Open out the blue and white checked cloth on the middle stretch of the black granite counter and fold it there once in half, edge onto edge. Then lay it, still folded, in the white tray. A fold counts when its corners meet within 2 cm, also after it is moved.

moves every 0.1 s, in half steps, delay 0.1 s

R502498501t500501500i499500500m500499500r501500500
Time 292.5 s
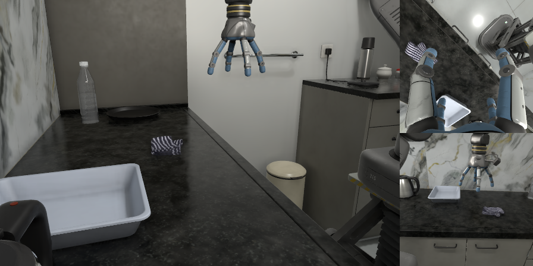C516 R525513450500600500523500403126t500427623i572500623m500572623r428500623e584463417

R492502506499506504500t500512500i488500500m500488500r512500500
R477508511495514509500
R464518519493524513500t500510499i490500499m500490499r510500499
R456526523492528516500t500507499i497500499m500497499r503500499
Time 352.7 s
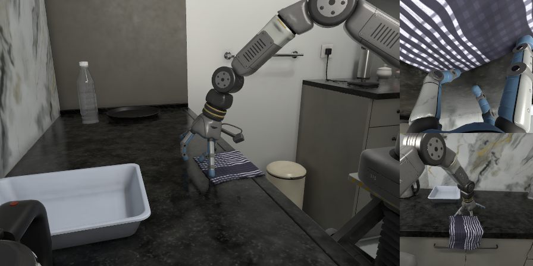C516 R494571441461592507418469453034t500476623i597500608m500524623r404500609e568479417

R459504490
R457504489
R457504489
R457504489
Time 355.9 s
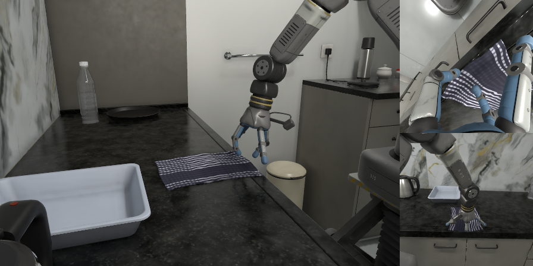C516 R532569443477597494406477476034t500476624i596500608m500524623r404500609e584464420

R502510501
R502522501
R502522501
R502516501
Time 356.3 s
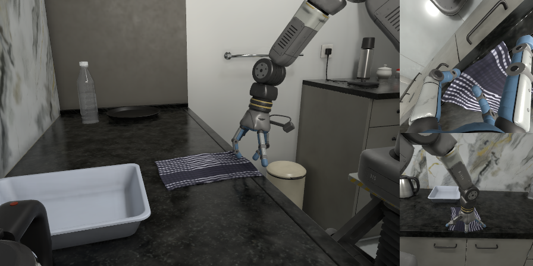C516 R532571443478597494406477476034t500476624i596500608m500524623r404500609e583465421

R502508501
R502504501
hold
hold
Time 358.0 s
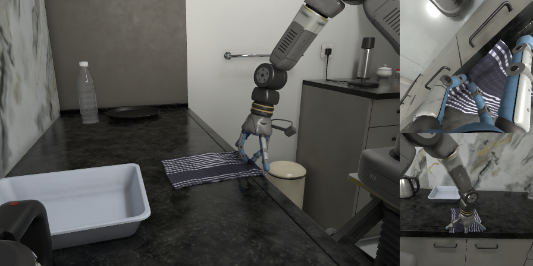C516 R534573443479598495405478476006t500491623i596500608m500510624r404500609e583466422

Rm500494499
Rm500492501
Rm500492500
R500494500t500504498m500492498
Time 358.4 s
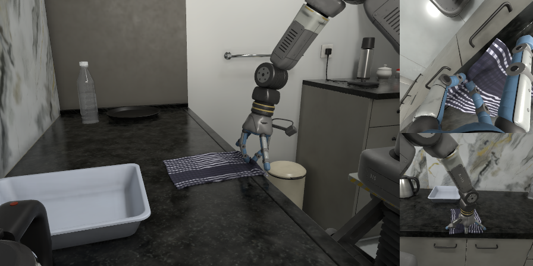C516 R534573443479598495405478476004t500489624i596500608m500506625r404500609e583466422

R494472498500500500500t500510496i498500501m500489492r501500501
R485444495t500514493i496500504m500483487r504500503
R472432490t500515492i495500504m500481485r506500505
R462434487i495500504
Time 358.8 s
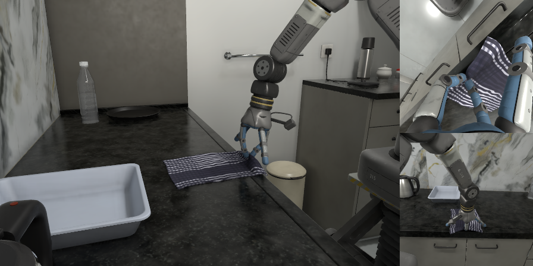C516 R532567442478597495405478476001t500490624i594500610m500505625r405500610e585463419

R450440485i495500504r505500504
R445448483i495500504r505500504
R439456481i494500504r506500504
R436462477i494500504r505500504
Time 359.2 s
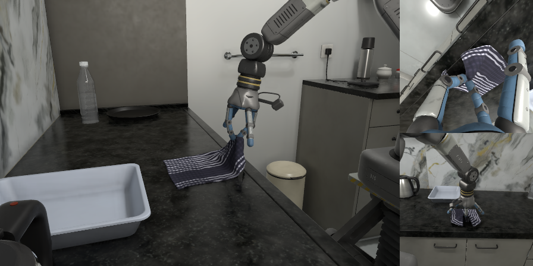C516 R522554439479598495405478476001t500491623i589500614m500506625r411500615e585462415

R430476476i495500503
R430490477i495500503r503500502
R437498480i495500503r502500501
R451502483r501500500
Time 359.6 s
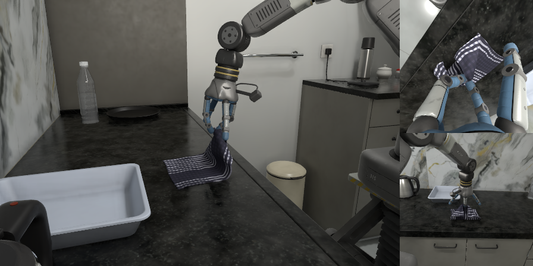C516 R507549434479598495405478477001t500491623i583500618m500506625r416500618e577467414

R474500491r501500500
R492498497r502500501
Rr504500502
Rr504500502
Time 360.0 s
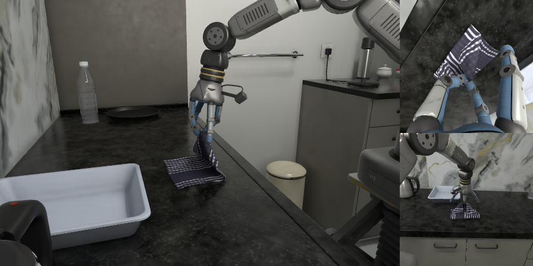C516 R500549432479598495405478477001t500491623i579500621m500506625r418500619e573471413

hold
Rr503500501
Rr503500501
hold
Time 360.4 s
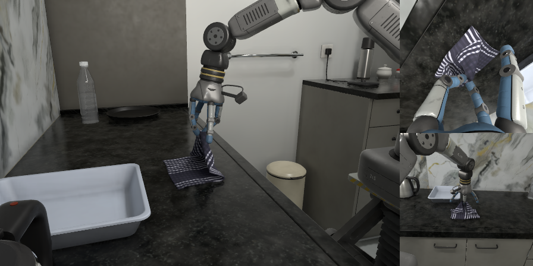C516 R500550432479598495405478477001t500491623i579500621m500506625r422500621e573471413

hold
hold
hold
hold
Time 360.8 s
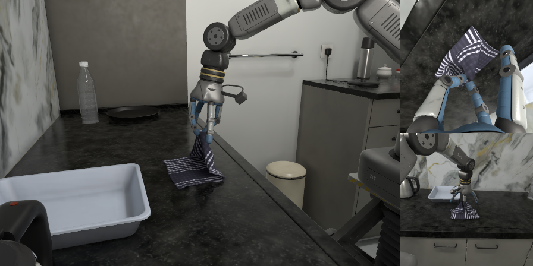C516 R500550432479598495405478476001t500491623i579500621m500506625r425500622e573471413

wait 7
R482512496
R463528489
R454538486
R458540487499500502500
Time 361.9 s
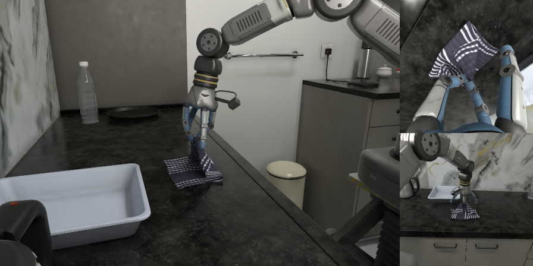C516 R494554430479598495405478476001t500491623i579500621m500506625r425500622e569475413

R464544487
R468544489
R472544490
R479538493
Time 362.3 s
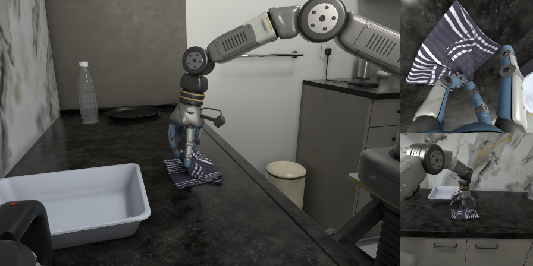C516 R486564428478597495405478476001t500491623i579500621m500506625r425500622e562486413

R489520496
R498504499
hold
hold
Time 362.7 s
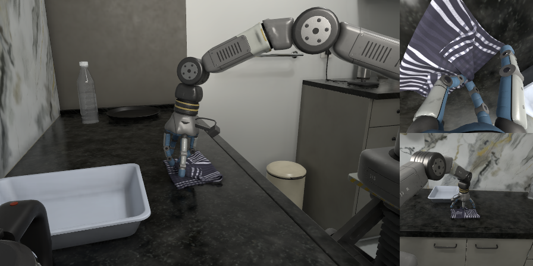C516 R484568427478597495405477476001t500491623i579500621m500506625r425500622e559492413

hold
Rt500512493
Rt500506496i504500497m500488491r495500498
Rt500494499i512500492m500505497r488500494
Rt500486500i513500492m500516498r484500491
Rt500484501i511500492m500518499
Rt500489501i508500493r491500493
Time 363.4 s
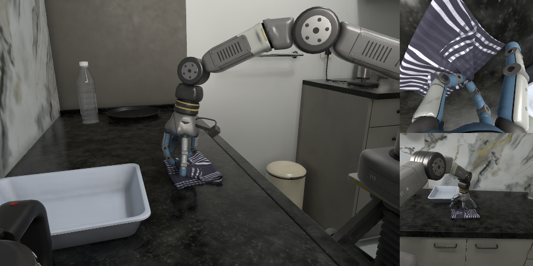C516 R484568427478597495406477476010t500486622i588500615m500510622r414500617e559491413

Rt500496500i503500497m500508501r494500495
Ri505500496m500503501r495500496
hold
hold
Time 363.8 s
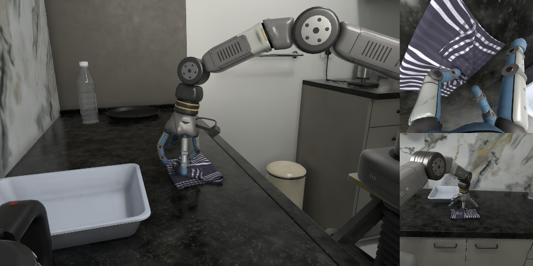C516 R484568427478597495406477476034t500476623i592500612m500524623r405500610e559491413

R502494501m500499500
R502476501
R503460503502498501500
R515462522509490499500
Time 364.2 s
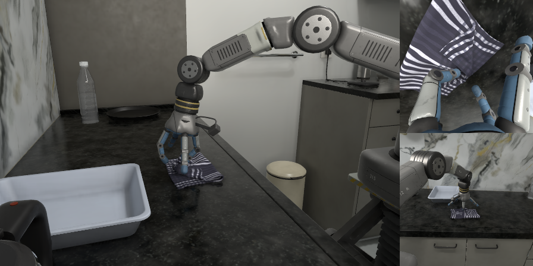C516 R484566427478597495405477476034t500476623i596500609m500524623r404500609e560491413

R528478542517482495500
R533492552518478496500
R535506552520476497500
R535518552521476495500
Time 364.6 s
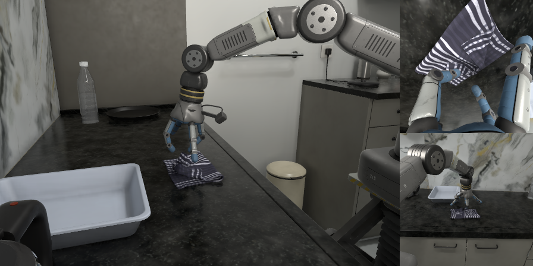C516 R488561434480598502408482464034t500476623i596500609m500524623r404500609e562486414

R532524547520478497500
R521518531513486498500
hold
hold
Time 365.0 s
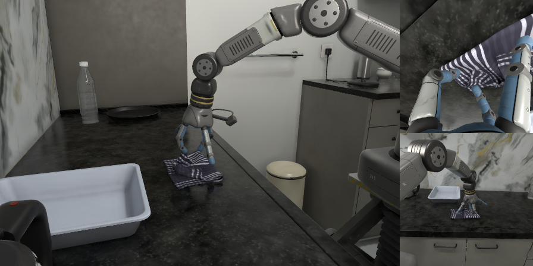C516 R495566444481598512415490448034t500476623i596500609m500523623r404500609e564483416

hold
R504516501500502500500
R504534501
R504530499
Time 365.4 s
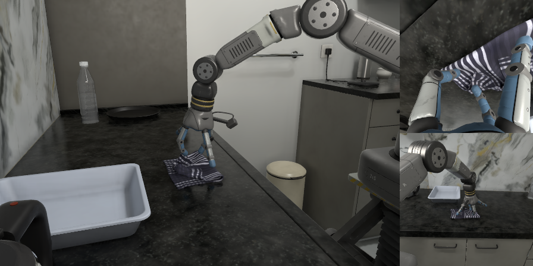C516 R495569444482598512415491449034t500476623i596500609m500523623r404500609e564484416

R503514499
R502504501
R502500501
hold
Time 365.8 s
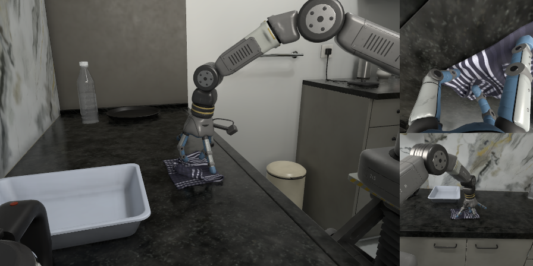C516 R495572444482598512415491449034t500476623i596500608m500523623r404500609e563486417

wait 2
R504500501500504500500
R506502502500512500500
R511502506500520500500
R514502507502528501500i499500500
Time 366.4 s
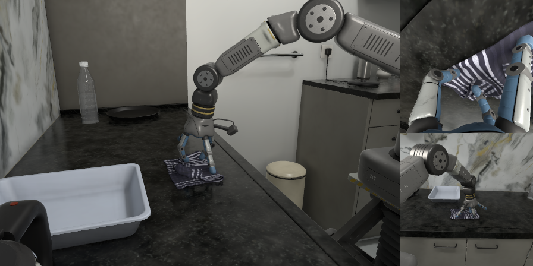C516 R496572444483598513412491453034t500476623i597500608m500523623r404500609e563486417

R516502508502534501500
R519502507502536501500i499500500
R519504507502538501500t500499501i499500500
R519504507502538501500i499500500
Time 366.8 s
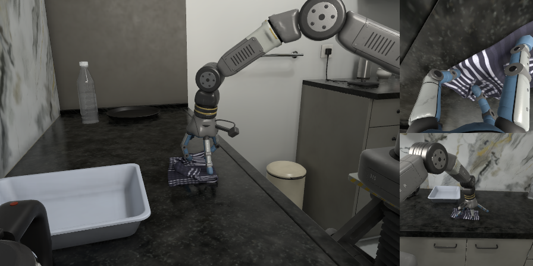C516 R499572446486598516404491473033t500477623i596500608m500524623r404500609e564485417

R518504504502536501500i499500499
R518504504502536501500i499500499
R518504502502536501500t500498501i500500498
R520504503503538499500i500500497
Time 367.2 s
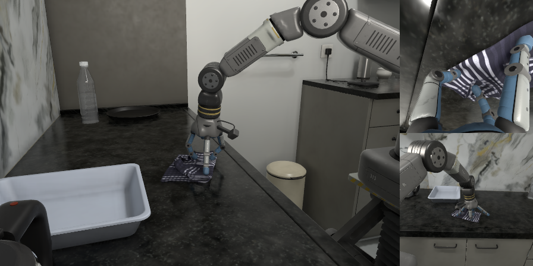C516 R503572447491598519400491500032t500478623i596500608m500524623r404500609e564484416

R521504501503538499500t500497501i501500496
R521504501503536499500i502500495
R520504498503536499500i503500495m500501499
R520504498502538501500t500496501i503500494
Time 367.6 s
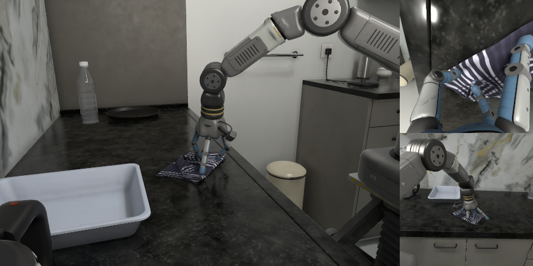C516 R507572447496598521404491527032t500478623i597500607m500524623r404500609e565483416

R520504497502538501500i503500494
R520504497503538499500t500495502i504500494
R519502494503536499500i504500493
R519504494501536498500t500500501i499500500m500498499
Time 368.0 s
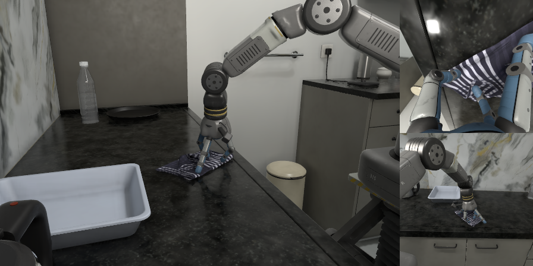C516 R511572446502598521415491551033t500478622i599500606m500524622r404500609e565482415

R517504493500536500500t500505498i496500504m500492497r501500501
R518504491500538500500t500507497i492500507m500488496r505500504
R518504491503538499500i492500507m500491497r507500506
R516504491503536499500t500501500i492500507m500498500
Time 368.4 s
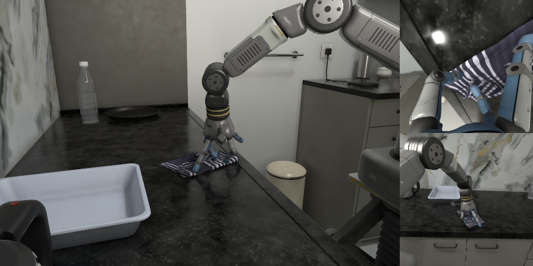C516 R514573444507598519431491572022t500482621i598500607m500518620r406500610e565481415

R517504489501536498500i491500507m500502502r505500504
R517504489501538496500t500498502i493500506m500504503r501500501
R516504491502538494500i494500505r499500499
R515506488502538494500i496500503r497500498
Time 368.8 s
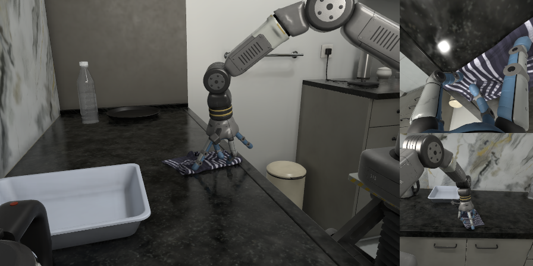C516 R517572441511598516453491588020t500483621i595500610m500517621r412500615e566481414

R515504488502536494500i497500502r497500497
R513504488502536494500i498500502r496500497
R513504488502538494500t500499501i499500501m500501501r496500496
R513504488501538496500
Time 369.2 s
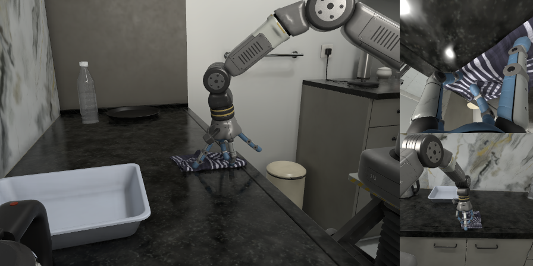C516 R519572439515598513478491597022t500483622i595500610m500518622r411500614e565480414

R513504488499538496500r496500497
R513504488499536496500i498500501
R515504488499536496500
R517504489499538496500r497500497
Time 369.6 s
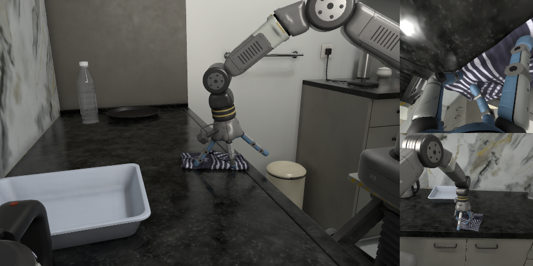C516 R521572436518598508504491600022t500483622i596500608m500519623r408500613e566480414

R519504490499538496500t500500501
R519504490499536496500
R522504491499536496500i499500501
R524504492499538496500
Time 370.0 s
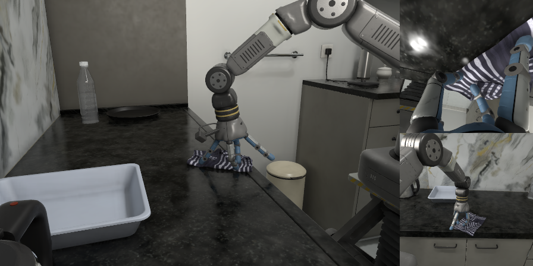C516 R524572433520598503530491595021t500484623i596500608m500519623r409500613e567479414

R530504494499538496500m500499500
R537504496499536496500
R544504501497532497500t500499500
R552504503497528497500
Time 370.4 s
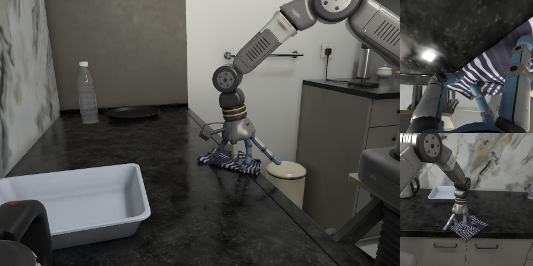C516 R529573431520598498554490583021t500484623i597500608m500518623r409500613e569476415

R550504503499528497500
R539502499499532497500
R523502495497536497500t500492501i499500501m500505500r495500496
R513504494497538497500t500490501i499500501m500506500
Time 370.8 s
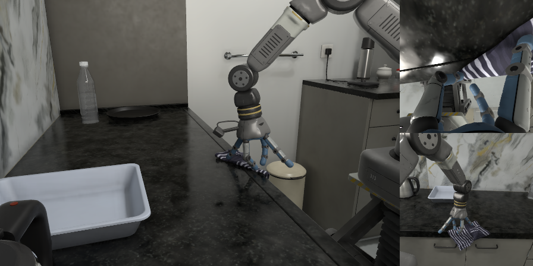C516 R538573431519598493571491570020t500484622i597500608m500518623r409500613e574471416

R508504494499530497500t500490501r495500496
Rt500491501i499500501
R504504499497504497500t500493502i498500501
Rt500494502
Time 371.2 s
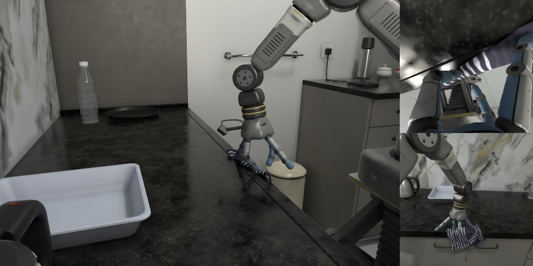C516 R540573430517598490583491555033t500477622i598500607m500523623r405500609e575470416

hold
Rt500495502i497500502
hold
Rt500496502i497500501
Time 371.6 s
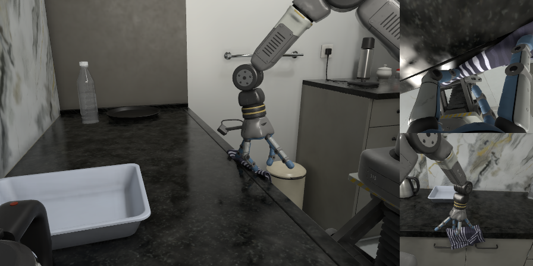C516 R540573430518598489583491555035t500475622i597500607m500524623r405500609e575470417

Ri497500501
Rt500497502i497500501
R501504498499504497500i497500500
R499500496499516497500t500497502i498500499
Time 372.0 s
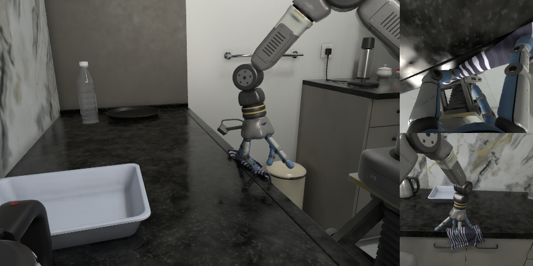C516 R540572431517598489583491555035t500475623i596500608m500524623r404500609e575470417

R496498492497528497500i500500498
R491500490497534497500i502500496
R484504490498536499500t500499501i503500494
R480504491498536499500i504500493
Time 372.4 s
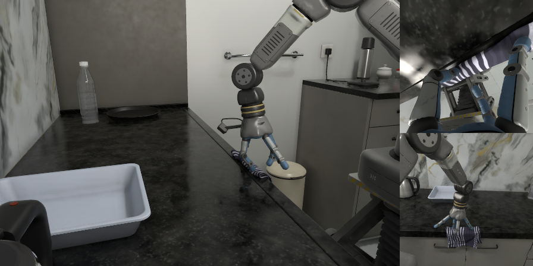C516 R538572429516598486591490540036t500474624i595500609m500524623r404500609e575470417

R476502490498536499500t500499500i505500493
R475504491498530499500i505500493
R481504493498522499500i505500493
R491502497500512500500i504500493
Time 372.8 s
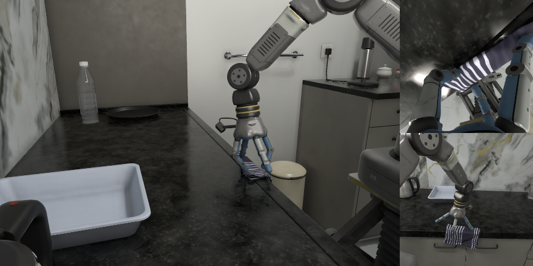C516 R533572427512598482598491516033t500477623i598500606m500524623r404500609e574472417

R496502499t500496501i504500493
Ri504500493
Rt500495501i503500493
Rt500495502i499500500
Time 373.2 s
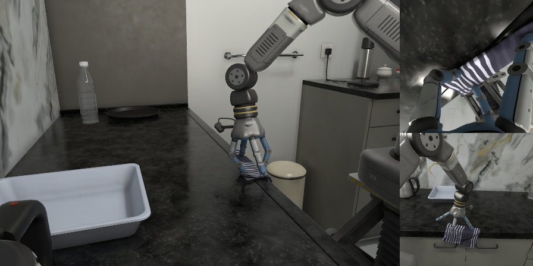C516 R532573426511598482599491511033t500478623i601500604m500524623r404500609e573472417

Ri496500504
Rt500495502i496500504
Ri497500503
hold
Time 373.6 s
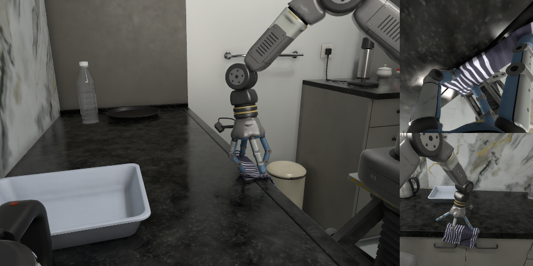C516 R532572426511598482599491511034t500476623i598500607m500524623r404500609e573472417

hold
Ri499500500
hold
hold
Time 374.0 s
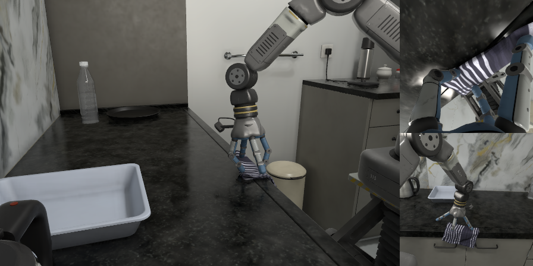C516 R532572427511598482599491511034t500476623i597500608m500524623r404500609e573472417

Ri500500499
Ri501500499
Ri501500498
Ri501500498
Ri500500498
Rt500497501i500500498
Ri501500497
Ri502500496
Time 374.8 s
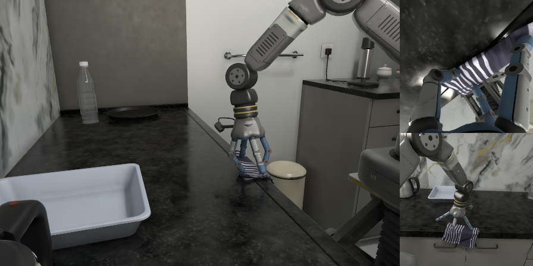C516 R532572427511598482599491511034t500476623i597500608m500524623r404500609e573472417

Ri503500496
Ri503500495
Ri504500494
Ri504500494
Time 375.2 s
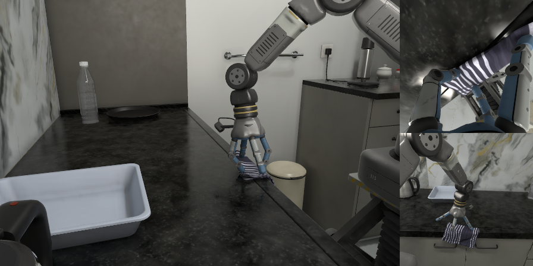C516 R532572426511598482599491511034t500476623i597500607m500524623r404500609e573472417

Ri504500493
Ri504500493
Ri504500493
Ri504500494
R499502497i499500500
R489502494498496499500i498500502
R478504490498490499500i498500502
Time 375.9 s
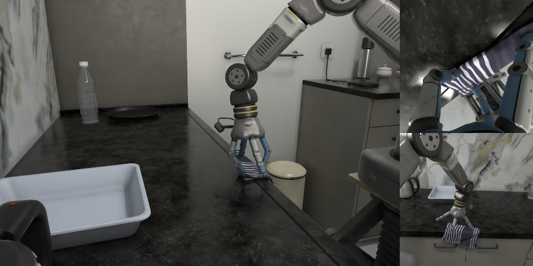C516 R532572426511598482599491511034t500476623i600500605m500524623r404500609e573472417

R467504486501486498500i499500501
R457504483501482498500i499500501
R453504482498480499500i499500501
R453504482498480499500i498500501
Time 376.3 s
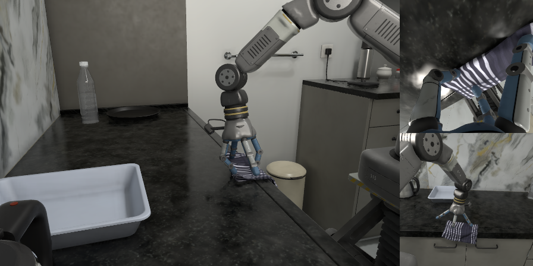C516 R525572424513598484597490520034t500477623i598500607m500524623r404500609e569476415

R455504482498482499500
R455504482498482499500t500496502i497500502
R453504483497480501500
R457504485497482501500i498500501
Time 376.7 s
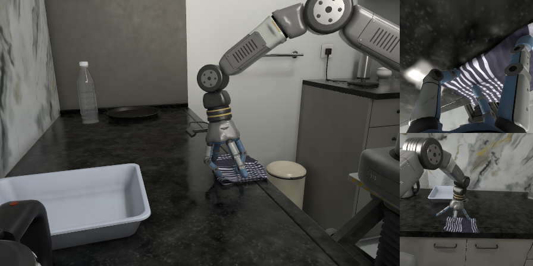C516 R515572420515598486594490533034t500476623i596500608m500524623r404500609e563483412

R467506486498486499500i499500500
R478506490496490499500i499500499
R489506494496494499500t500497501i500500498
Ri500500498
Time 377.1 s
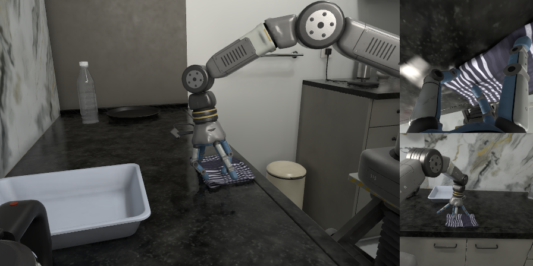C516 R508572418516598487590491543034t500476624i595500610m500524623r404500609e559490411

Ri501500497
Ri502500496
R500500500i503500495
R500484500i504500494
R498472506499500502500t500497500i505500493
